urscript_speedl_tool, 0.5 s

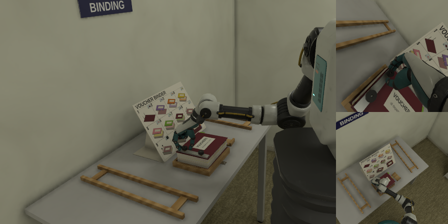R 21 600 1118, 0 100 1, -97 0 23, 30, tips 15 25 124, 23 70 125, 6 69 125, -10 40 65, -22 39 57. Base. Camera 696, -3 36 93, 100 9 0

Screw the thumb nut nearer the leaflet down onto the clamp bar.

speedl(in_tool([-0.004, 0.002, 0.001, 0.00, 0.00, -1.55]), a=5)
rq_move(176)
set_thumb([0.000, 0.000, 0.000])
set_index([0.000, 0.000, 0.000])
set_middle([0.000, 0.000, 0.000])
set_ring([-0.001, 0.000, 0.002])
set_little([0.000, 0.000, 0.004])
set_base([0.000, 0.000, 0.000])
